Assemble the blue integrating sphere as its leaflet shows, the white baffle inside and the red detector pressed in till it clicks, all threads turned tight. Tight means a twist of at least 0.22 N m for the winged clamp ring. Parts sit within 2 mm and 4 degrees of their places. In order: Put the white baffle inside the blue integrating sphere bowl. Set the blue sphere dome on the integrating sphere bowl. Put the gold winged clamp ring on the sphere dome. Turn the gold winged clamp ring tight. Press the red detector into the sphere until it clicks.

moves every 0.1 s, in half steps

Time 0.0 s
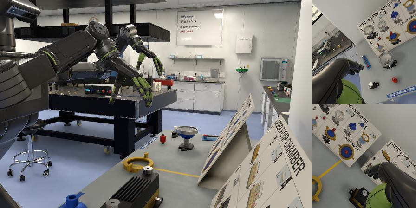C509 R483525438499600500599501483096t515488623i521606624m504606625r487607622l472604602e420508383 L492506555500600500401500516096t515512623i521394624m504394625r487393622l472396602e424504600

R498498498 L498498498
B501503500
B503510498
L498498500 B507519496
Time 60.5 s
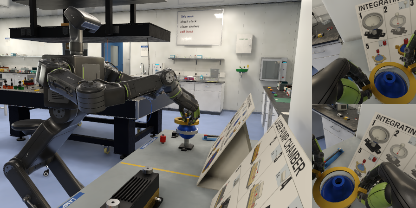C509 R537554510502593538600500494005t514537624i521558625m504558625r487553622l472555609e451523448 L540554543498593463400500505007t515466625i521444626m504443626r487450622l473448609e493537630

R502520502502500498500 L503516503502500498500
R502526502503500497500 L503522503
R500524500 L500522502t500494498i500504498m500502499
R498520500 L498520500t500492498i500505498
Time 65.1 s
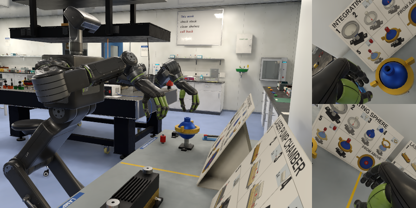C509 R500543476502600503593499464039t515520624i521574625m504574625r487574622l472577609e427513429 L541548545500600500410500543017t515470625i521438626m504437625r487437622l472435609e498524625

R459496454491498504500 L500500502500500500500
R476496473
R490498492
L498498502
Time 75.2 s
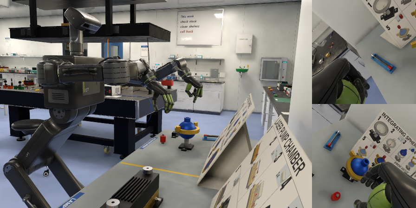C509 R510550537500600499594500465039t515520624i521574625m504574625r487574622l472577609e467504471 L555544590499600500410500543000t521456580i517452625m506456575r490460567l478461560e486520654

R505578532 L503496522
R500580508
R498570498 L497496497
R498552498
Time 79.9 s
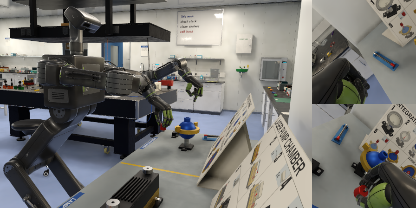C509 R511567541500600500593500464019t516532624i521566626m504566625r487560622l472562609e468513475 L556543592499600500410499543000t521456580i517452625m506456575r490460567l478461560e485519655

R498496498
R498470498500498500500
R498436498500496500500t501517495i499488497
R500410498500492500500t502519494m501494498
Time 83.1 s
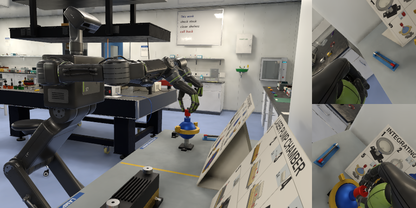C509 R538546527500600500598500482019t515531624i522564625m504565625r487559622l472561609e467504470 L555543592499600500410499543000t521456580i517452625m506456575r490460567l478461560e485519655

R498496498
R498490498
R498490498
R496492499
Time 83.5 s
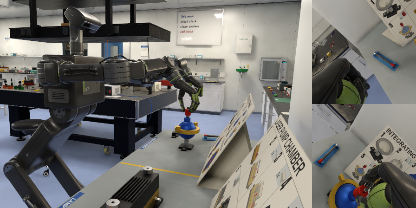C509 R538546528500600500598500482019t515531624i522565625m504565625r487559622l472561609e467503470 L556543592499600500410499543000t521456580i517452625m506456575r490460567l478461560e485519655

R495498497
R497504497
R498508498t502514496
R498508498
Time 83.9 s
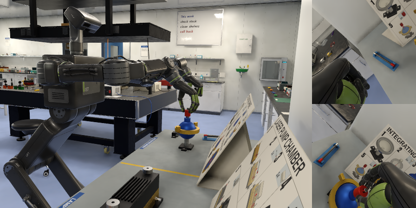C509 R538547527500600500598500482019t516530624i522565625m504565625r487559622l472561609e467503470 L556543592499600500410499543000t521456580i517452625m506456575r490460567l478461560e485519655

hold
hold
hold
R498502498t502522493i498487496m500493498
R498508498t503529488i498483494m500491497
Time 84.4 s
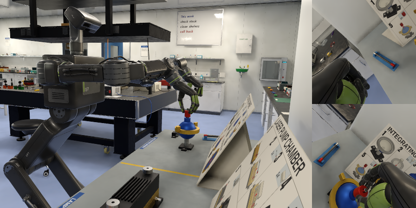C509 R538548527500600500598500482019t516531624i521565625m504565625r487559622l472561609e467504470 L556543592499600500410499543000t521456580i517452625m506456575r490460567l478461560e485519655

R498514498t503529488i499482494
R498516498t503530488i499480493m501489496r500499500l500499500
R498522498t503529488
R498530498
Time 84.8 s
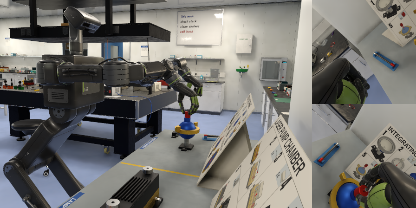C509 R538549528501600500598499482017t516532624i521565625m504565625r487559622l472561609e467505470 L555543592500600500410500543000t521456580i517452625m506456575r490460567l478461560e485519655

R497530497
Rt503530487i500482494m501490497
hold
hold
R500514498
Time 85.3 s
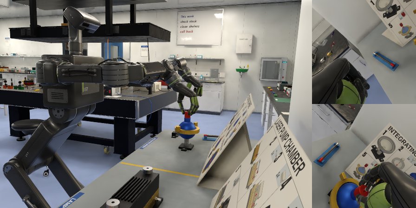C509 R538549527502600500598498482017t516532624i522564625m504565625r487558622l472560609e467505470 L555543592500600500410500543000t521456580i517452625m506456575r490460567l478461560e485519655

R500500498
R500496498
R498492498
hold
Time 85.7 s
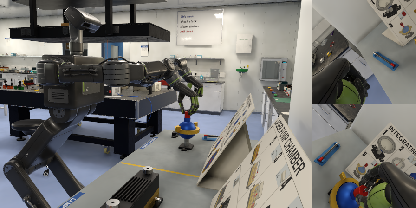C509 R538549527500600500598500482017t516532624i522564625m504565625r487558622l472560609e467504470 L556543592499600500410499543000t521456580i517452625m506456575r490460567l478461560e485519655

R498492498
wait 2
R498494498t502524491i498486496m501492497
R498496498t500508498i499495499m500497499
Rt500499500i500501500m500501500r500501500l500501500
Rt500497500i501503500m500503500r500504500l500504500
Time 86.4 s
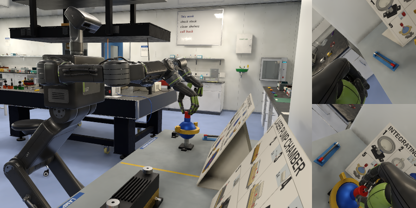C509 R538549527500600500598500482020t516530624i522565626m503566626r487558622l472561609e467504470 L556543592499600500410499543000t521456580i517452625m506456575r490460567l478461560e485519655

Rt500496500i501505500m500505500r500506500l500506500
Rt499492500i500507500m500508500r500509500l500510500
Ri499504500m500504500r500509500l500510500
Rt499496500i499501499r500507500
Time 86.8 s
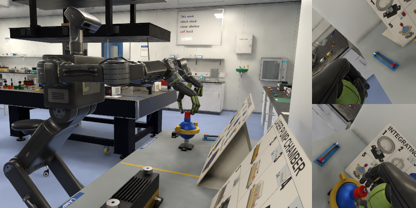C509 R538548527500600500598500482034t516523624i522572626m504573626r487568622l472571609e467504470 L556543592499600500410499543000t521456580i517452625m506456575r490460567l478461560e485519655

hold
R496494499t500495500i499505500m500504500r500507500l500506500
R496464499t500484500i499517500m500515499r500516500l500516500
R494430493t500482500i500518500m500516500r500515500l501515499
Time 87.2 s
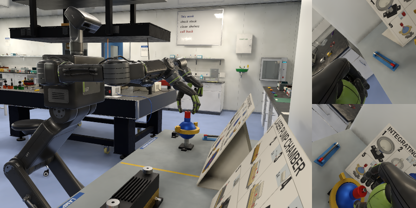C509 R538546527500600500598500482047t515516624i521579626m504578626r487579622l472582610e467503470 L556543592499600500410499543000t521456580i517452625m506456575r490460567l478461560e485519655

R485418470m500512500r500513499
R477426442l501504499
R470448417i500501500r500503500
R463472406
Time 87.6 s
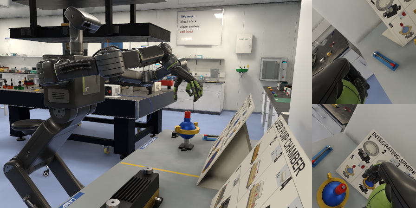C509 R534531516501600500598499482072t515503624i521590625m503590626r487591621l473592608e461496461 L556543593499600500410499543000t521456580i517452625m506456575r490460567l478461560e485519655

R465484411
R473488430
R483492461
hold
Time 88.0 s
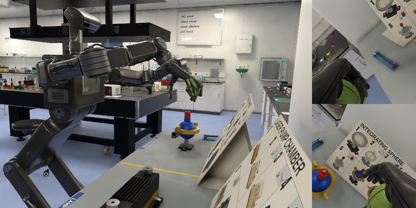C509 R528529502500600500598500482072t515503624i521591625m503590626r487591622l473593608e453496450 L555543592499600500410499543000t521456580i517452625m506456575r490460567l478461560e485519655

hold
hold
hold
hold
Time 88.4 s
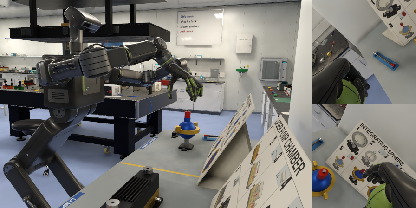C509 R528528502500600500598500482072t515503624i521591625m503590626r487591622l473593608e453496450 L556543593499600500410499543000t521456580i517452625m506456575r490460567l478461560e485519655

hold
hold
hold
hold
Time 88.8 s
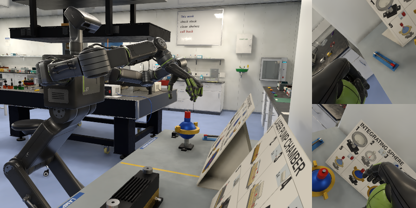C509 R528528502500600500598500482072t515503624i521591625m503590626r487591622l473593608e453496450 L556543592499600500410499543000t521456580i517452625m506456575r490460567l478461560e485519655

hold
hold
hold
hold
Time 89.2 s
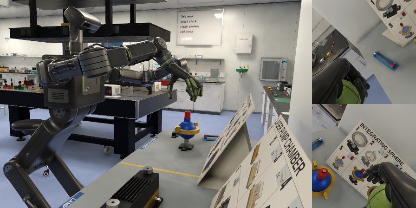C509 R528528502500600500598500482072t515503624i521591625m503590626r487591622l473593608e453496450 L556543592499600500410499543000t521456580i517452625m506456575r490460567l478461560e485519655

done
